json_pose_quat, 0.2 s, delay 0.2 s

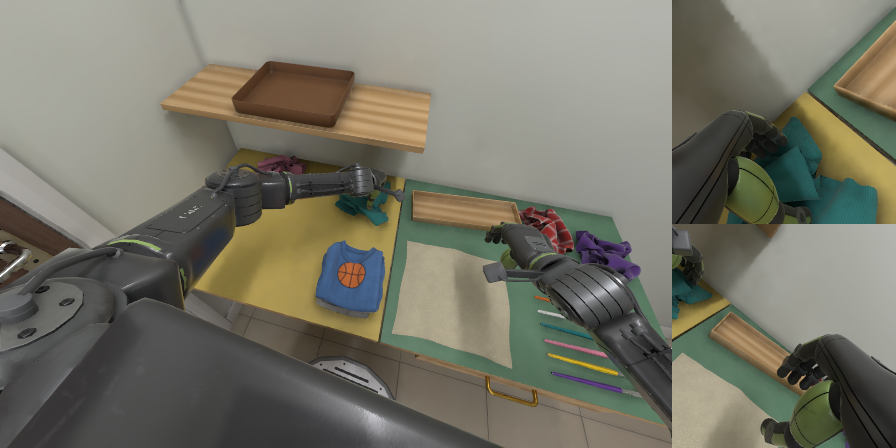R 460 -204 190, 26 4 -96, 95 16 26, 48, tips 15 15 124, 21 78 126, 4 78 125, -13 79 122, -28 81 110. L 656 96 53, 15 -1 -99, -98 10 -15, 72, tips 15 -3 124, 21 -90 126, 4 -90 125, -13 -90 122, -27 -92 108. Base. Head 20 55. Camera 92 24 677, 54 20 -82, 34 -94 0
{"right": {"position": [0.460, -0.204, 0.190], "rotation": [0.087, 0.639, 0.758, 0.101], "gripper": 0.048, "thumb": [0.015, 0.015, 0.124], "index": [0.021, 0.078, 0.126], "middle": [0.004, 0.078, 0.125], "ring": [-0.013, 0.079, 0.122], "little": [-0.028, 0.081, 0.110]}, "left": {"position": [0.656, 0.096, 0.053], "rotation": [0.051, -0.670, 0.738, -0.056], "gripper": 0.072, "thumb": [0.015, -0.003, 0.124], "index": [0.021, -0.090, 0.126], "middle": [0.004, -0.090, 0.125], "ring": [-0.013, -0.090, 0.122], "little": [-0.027, -0.092, 0.108]}, "base": [0.000, 0.000, 0.000], "head": [0.351, 0.953]}

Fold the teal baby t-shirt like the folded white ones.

{"left": {"position": [0.657, 0.096, 0.033], "rotation": [0.024, -0.672, 0.740, -0.024], "ring": [-0.013, -0.091, 0.122]}}
